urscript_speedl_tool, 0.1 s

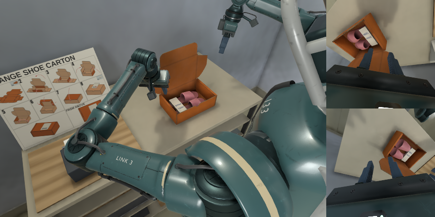R 238 470 785, -18 98 -10, -25 -14 -96, 40. L -39 529 587, 16 92 35, -97 9 21, 40. Base. Camera 696, -3 73 68, 100 4 0

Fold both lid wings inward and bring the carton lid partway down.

speedl(in_tool([-0.108, -0.007, -0.020, -0.05, -0.05, -0.99]), a=5) # right
rq_move(162) # right
speedl(in_tool([-0.008, 0.098, -0.089, 0.39, -0.24, 0.95]), a=5) # left
rq_move(162) # left
set_base([0.000, 0.000, 0.00])
